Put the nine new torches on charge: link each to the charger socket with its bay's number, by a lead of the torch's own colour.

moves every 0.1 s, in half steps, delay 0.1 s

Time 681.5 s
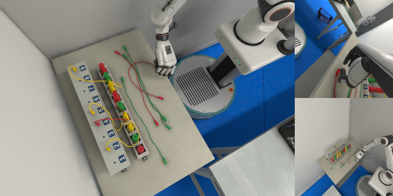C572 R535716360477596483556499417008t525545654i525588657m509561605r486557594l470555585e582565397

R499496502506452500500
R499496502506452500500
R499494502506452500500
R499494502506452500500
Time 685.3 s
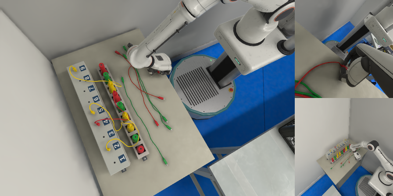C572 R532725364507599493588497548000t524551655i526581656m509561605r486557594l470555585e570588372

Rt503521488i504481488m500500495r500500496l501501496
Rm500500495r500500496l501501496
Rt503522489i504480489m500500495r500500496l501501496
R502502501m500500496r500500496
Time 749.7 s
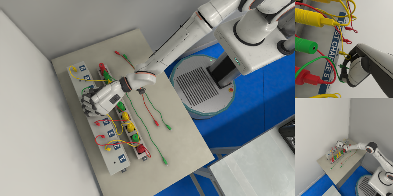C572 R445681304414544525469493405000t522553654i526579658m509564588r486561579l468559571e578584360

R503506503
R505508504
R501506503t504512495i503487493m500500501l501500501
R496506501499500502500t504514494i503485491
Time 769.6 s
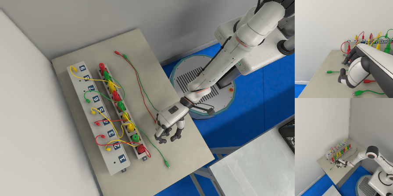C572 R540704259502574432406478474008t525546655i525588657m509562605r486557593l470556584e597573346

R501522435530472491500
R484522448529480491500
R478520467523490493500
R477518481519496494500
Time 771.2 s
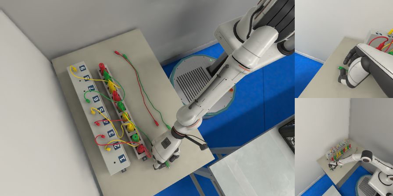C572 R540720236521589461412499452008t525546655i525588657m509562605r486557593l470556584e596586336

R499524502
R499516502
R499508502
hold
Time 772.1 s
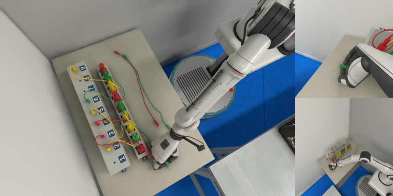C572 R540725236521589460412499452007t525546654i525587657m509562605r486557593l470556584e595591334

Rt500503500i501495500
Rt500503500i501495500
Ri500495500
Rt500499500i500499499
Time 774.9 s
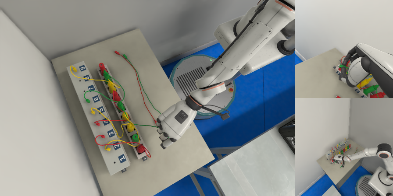C572 R533682265483596476431471433000t525552654i528579657m509564589r485561579l469559572e611556358

R427442564517494523500
R424444561516496522500
R422450560516496522500
R421456557517496523500
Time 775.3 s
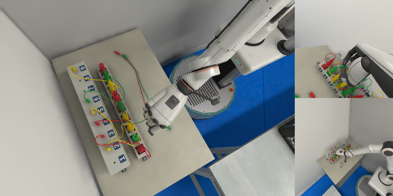C572 R516670278467594486440468427000t525552654i528579657m509564589r485561579l469559572e612551366

R417462558519498524500
R413470557517498523500
R409482555519496524500
R408492551520496522500
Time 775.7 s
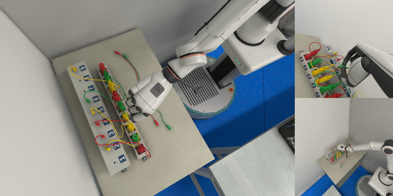C572 R497662291452588498447469421000t525552654i528579657m509564589r485561579l469559572e609551370

R403500549520498522500
R405508548520498522500
R403516547522496522500
R404520545522496522500
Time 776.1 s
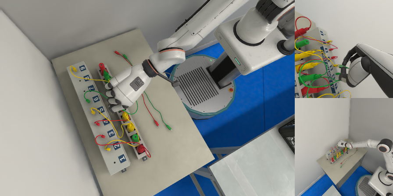C572 R475663301439579510454475415000t525552654i528579657m509564589r485561579l469559572e600556370

R407524544521496520500
R407528542523496520500
R407534542526494524500
R414542540527494526500
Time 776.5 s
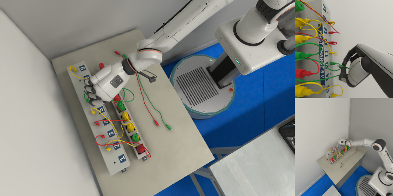C572 R452668311428567520460485410000t525552654i528579657m509564589r485561579l469559572e587567369

R435544530528492524500
R457542519526492522500
R483530507518494517500t503523488i503477485
R499522502511494510500
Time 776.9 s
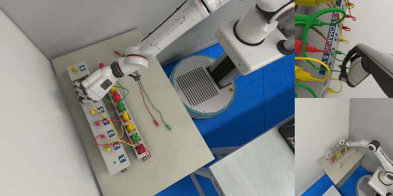C572 R439676317418551527466496406000t525552654i528579657m509564589r485561579l469559572e577579367

R505510498507496504500t503521490i503479487
Rt503517492i503482490m500501498r500501499l500501499
Rt502513494i502486492m500501497r500501498
Rt502511496i503488494m500501499
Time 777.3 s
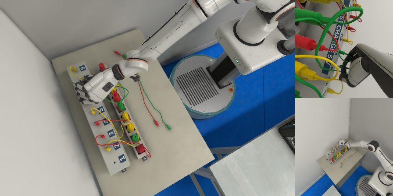C572 R439679317416546528469500405000t524552654i526579657m509564589r485561579l469560572e576582366

Rm500500501r499500500
Rt502511495r500500501l501499501
hold
hold
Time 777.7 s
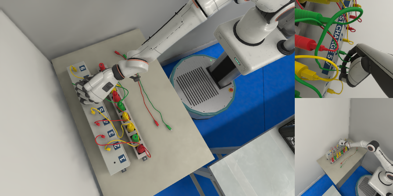C572 R439679317416546528469500405000t524552654i528578658m509565588r485561578l468560571e576582366

hold
R502498501
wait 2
R502500501492500506500
R504502501484500509500
R506506502480500508500t502512495i501487493m500499501
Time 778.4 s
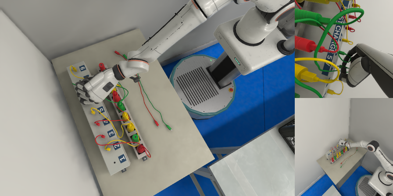C572 R439679317415545527469497405000t524552654i528578658m509565588r486562579l468560572e576582366

R504506501482500509500t502515493i501485491
R501508503489500507500t502517492i501483490
R499508502t503519491i503481488
R501506503t503521489i501479486
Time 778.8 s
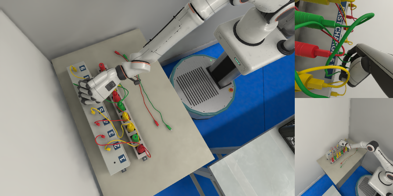C572 R439681316413544521469484406000t524552654i529578658m509564589r486562579l468560572e574584367

R505508504t503519490i497481488
R501504503t504517492i503482490
R497506501498500499500t504519491i503480488
R499508502497500501500t505521489i504478486
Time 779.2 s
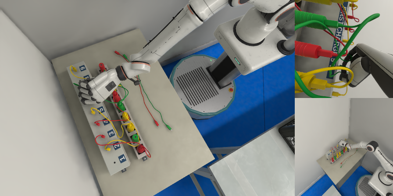C572 R439682317412543521469484406000t523552654i527579658m509564589r486562579l468560572e574585367

R503508503t505520490i505480487
Rt505522489i505478486
Rt505524487i505476484
hold
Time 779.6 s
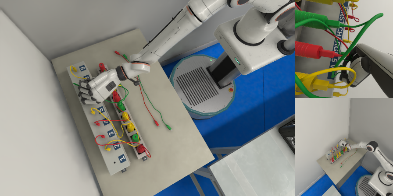C572 R439683317412543521469482406000t522552654i526579658m509564589r486562579l468560572e573586367

R501504503500500500500
hold
hold
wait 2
R501506503
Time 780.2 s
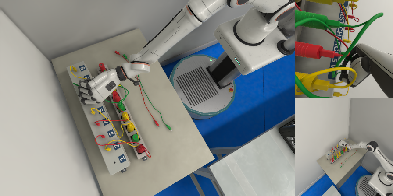C572 R439683317412544520469482407000t522553654i527579658m509564589r486562579l468560572e573586367

R501508503500500500500
R503510503
R503512503499500502500
R503514503497500501500
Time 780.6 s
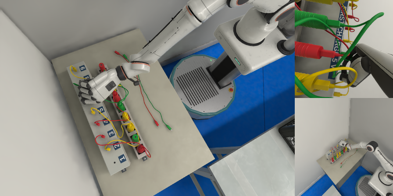C572 R439683317412543520469481407000t522553654i527579658m509564589r486562579l468560572e573586367

R501514504
R501516504
R502516505500500500500
R502516505
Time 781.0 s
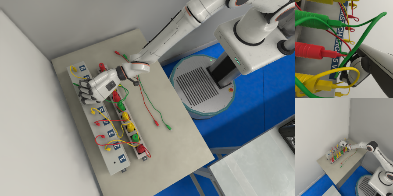C572 R439684317412544519469479407000t522553654i527579658m509564589r486562579l468560572e573587367

R502514505499500502500
R502514505
hold
hold
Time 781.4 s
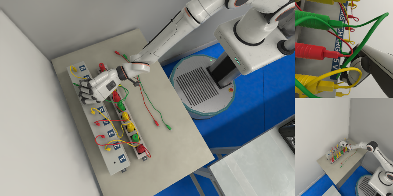C572 R439684317412543519469478407000t521553654i527579658m509564589r486562579l468560572e572588367

R501502503t506521489i504478485m500500501r500499501l501499501
R502494501499500502500t504510495i501490492m500499507r500497504l501498505
R503490499t503498499i499504497m500497511r500496507l501497509
R505488498t503493501i499509499m500499509r500497512l501498507
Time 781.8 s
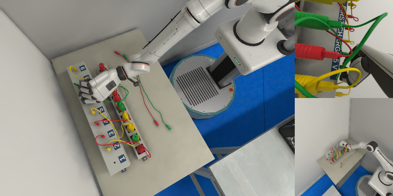C572 R439684317412544519469477408000t522552654i526579657m509562593r486559582l469558575e573587367

R510482495t502492501i499509500m499500506
R518482496i499507501m499500506r500500506l501500502
R524480498t500498500i500501500m500500504r500500503l500500502
R528476497t500501500m500500503l500500502
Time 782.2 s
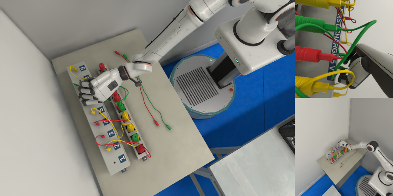C572 R441681316412543519470477408009t525545655i525589657m509561603r486557593l470556581e574585367

R528474497498498495500t500501500i500498500m500501502l500500502
R527472501495496490500
R533462522492494487500i500498500l501499502
R541454546489494482500
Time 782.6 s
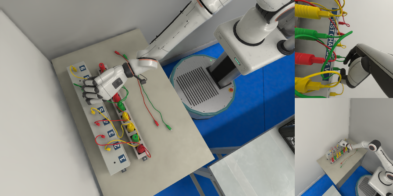C572 R446677315413546516470477407009t525545655i525589657m509562605r486557594l469556583e578578368

R547448573490496480500
R548448593491498478500
R547458603491500476500i500500499
R547470609493502477500
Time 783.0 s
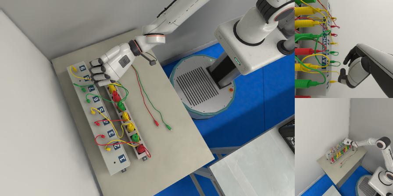C572 R457667329419558510470474408008t525546655i525587657m509562605r486557594l470555585e587563379

R543492610494504475500
R540510611494504475500
R536526610495504473500
R531538606495506471500
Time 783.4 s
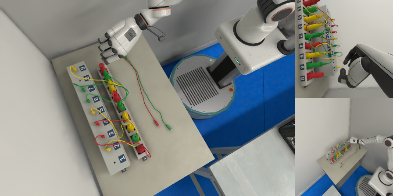C572 R467665352430571507464475410008t525546655i525588656m509562605r486557594l470555585e596554391

R521552605498506470500
R514566600498506470500
R503578590498508470500
R494584578498508470500
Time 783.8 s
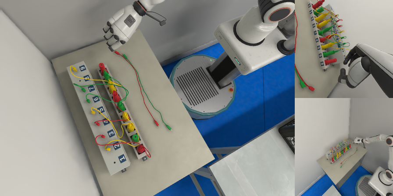C572 R472679376450586507455481413008t525546655i525588656m509562605r486557594l470555585e593556399

R489590568500506468500
R488592559500508468500
R490586541501508473500
R493574525500506477500
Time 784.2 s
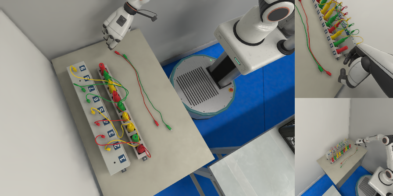C572 R471700390472596508448492415008t525546655i525588656m509562605r486557594l470555585e580568406

R497550509501504485500
R499530502501504492500
R501514496501502496500
hold
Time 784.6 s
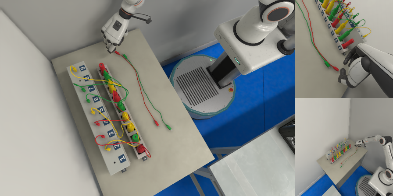C572 R470710393483598509445498417008t525546655i525588656m509562605r486557594l470555585e572578408

hold
R502496501
hold
hold
R503530499500498500500
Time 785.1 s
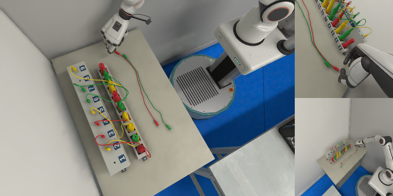C572 R470711393483598509445498417008t525546655i525588656m509562605r486557594l470555585e572578408

R503558497
R503562497498498499500
R500540500
R502526501
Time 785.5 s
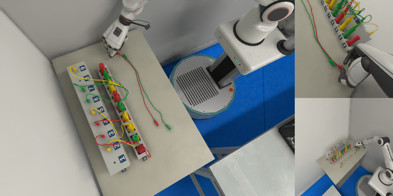C572 R470721392484598508446498416008t525546655i525588656m509562605r486557594l470555585e568584408

R502518501
R503508499
hold
Ri500500501
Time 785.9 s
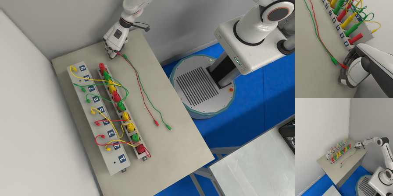C572 R470725392483598508446498416008t525546654i525588656m509562605r486557594l470555585e567587409

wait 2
R503500499502500501500
R503502499
hold
R502502501i499501501
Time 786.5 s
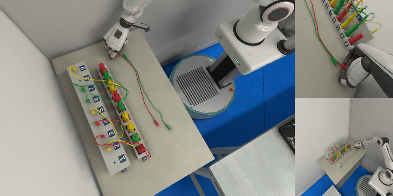C572 R470725392483598509446498416008t525546654i525587656m509562605r486557594l470555585e567587408

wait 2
Rt500505500i500496501
hold
R502502501503500499500i501495500
Rt500503500i501495500
R504504501500500500500
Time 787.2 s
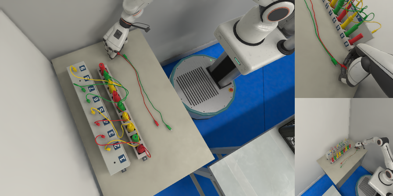C572 R470725392483598509446498416002t525550654i525584656m509562605r486557594l470555585e567587408

R504502501t500499500i500501501
Rt501506497i501494497m500500498r500501498l500500498
Rt502515492i503486492m500499495r500500496l501500496
Rt503521488i504480488r500500496
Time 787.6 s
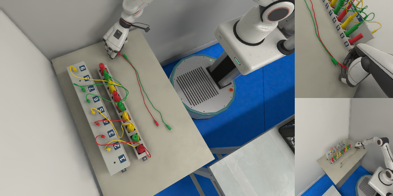C572 R470725392483598509446499416000t525551654i526581656m509562605r486557594l470555584e567587408

Rt502520489m500500495r500500496l501501496
Rt502521489i503480489m500500495r500500496l501501496
R502502501t503521489r500500496
Rm500500496r500501496l500501497
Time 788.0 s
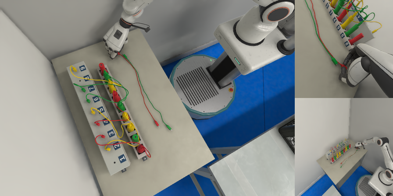C572 R470725392483598509446499416000t525552653i526580655m509561599r486557589l470556580e567587408

R502504501m500500496r500501496l500501497
hold
Rm500501496r499501496l500501497
R504500501498502499500
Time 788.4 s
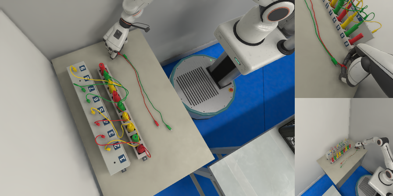C572 R470725392483598509446499416000t525553654i527580655m509561594r486557584l470557575e567588408

R503494503494506500500
R506480502487512500500i503480488m500502498r500502498l500501499
R513464498482518498500t503519490i503481489
R517456493474524495500t502516492i502485491m500501498l500501499
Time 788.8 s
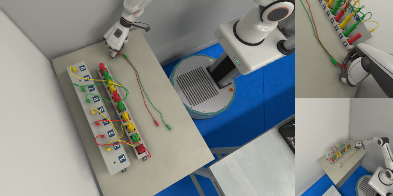C572 R471723392484599505442495419000t525553654i527580656m509563590r486558581l469559573e568586409

R518454489468530495500t503518491i504483490r499502499
R516456484464532494500t503520489i504481488
R512460483463530491500t503521489i504480488m500500501
R510464484461530491500
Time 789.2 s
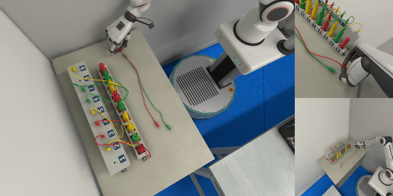C572 R474714389487598486426481436000t524552654i526580656m509564588r485561579l469560572e572580411

R508468488460530493500
R505468491460530493500i503480487
R502470494460528493500
R499470496460526495500
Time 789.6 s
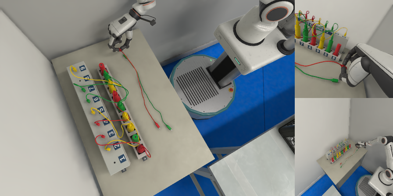C572 R475706385487591461412471462000t524553654i527580656m509564589r485561579l469560572e574577414

R496470499460526495500
R490468499458526492500
R484468499458526492500
R474466495458524492500
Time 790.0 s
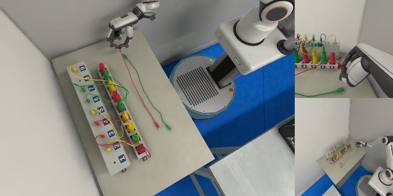C572 R473699383481576438405469491000t524553654i526580656m509564589r485561579l469560572e574578416

R462464489456524491500
R453466477456522491500
R449466463456518491500
R452468441459514490500
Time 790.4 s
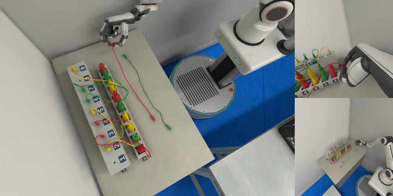C572 R465690380473555421404477517000t524553654i526580656m509564589r485561579l469560572e571582415

R466476414462510489500
R482490405468504489500t505521489
R491504410474500491500
R493514434479498493500
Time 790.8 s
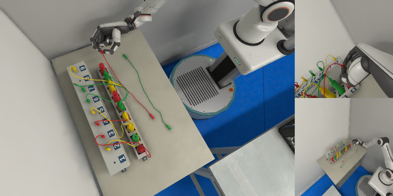C572 R457685365471535411404491528000t524553654i526580656m509564589r485561579l469560572e567587407

R495520466485496495500
R494516492492496497500
hold
R502500501500500500500t503517491i503483490m500500499r500501499
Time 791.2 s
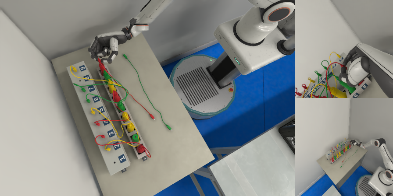C572 R454688354475523406403500526000t525553654i526580656m509564589r485561579l469560572e564594403

Rt502513494i502487493m500501497r500502498l500501499
Rt502509496i501491495m500501498r500501498
Rr500500499
Rt502509496m500499501l501499501
